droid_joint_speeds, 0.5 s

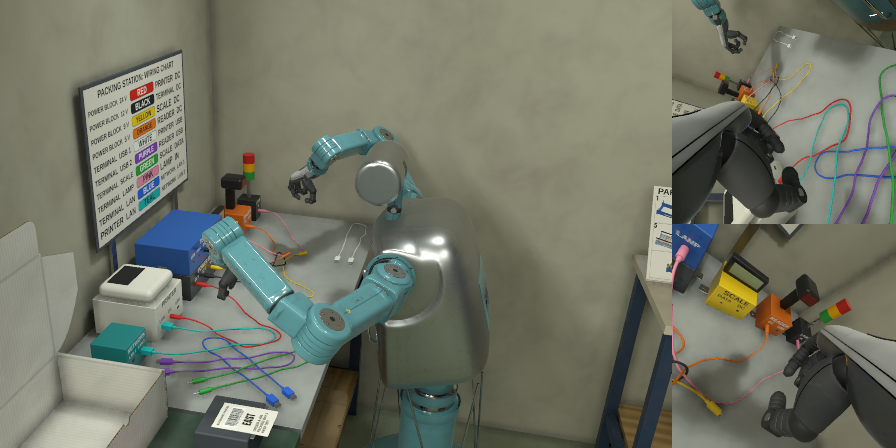R joints 152 58 -104 129 87 -108 92, 460 -297 188, -8 -12 -99, 85 -53 0, 13, tips 17 27 106, 18 67 108, 6 44 74. L joints 125 76 -78 101 126 -87 -61, 484 331 197, 27 0 -96, 0 100 0, 12, tips 18 -28 106, 18 -66 107, 7 -43 74. Torso joints 141. Base. Camera -11 1639 974, 17 -90 -40, -98 -20 4

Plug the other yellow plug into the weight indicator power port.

[-0.48, 0.06, -0.24, 0.30, -0.52, 0.20, 0.35, 0.87, 0.000, 0.000, 0.000, 0.000, 0.000, 0.000, 0.000, 0.000, 0.000, 0.00, 0.00, 0.00, 0.00, 0.00, 0.00, 0.00, 0.88, 0.000, 0.000, 0.000, 0.000, 0.000, 0.000, 0.000, 0.000, 0.000, 0.000, 0.000, 0.000, 0.000]
